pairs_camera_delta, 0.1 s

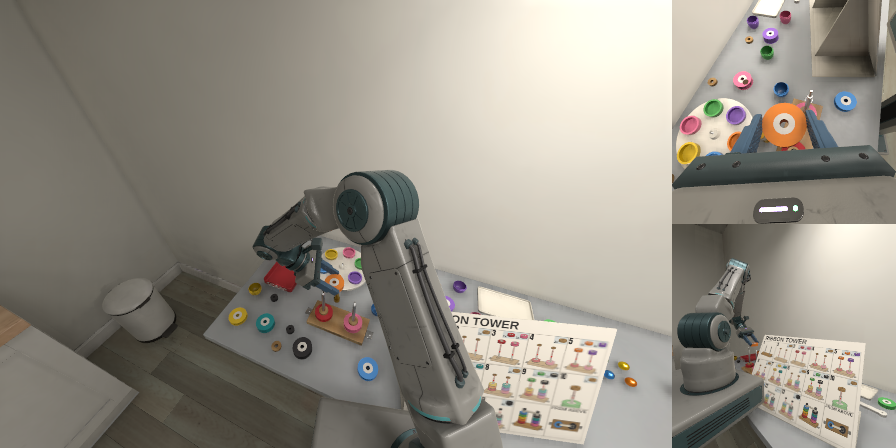R -5 167 723, 71 54 45, -1 65 -76, 56. Base. Camera 780, 0 -76 -65

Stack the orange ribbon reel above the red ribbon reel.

position x=+3 y=+12 z=-2 rotation rx=-0.4 ry=+1.7 rz=+1.5 grip=-10 | base forward=+0 left=+0 turn_left=+0.0
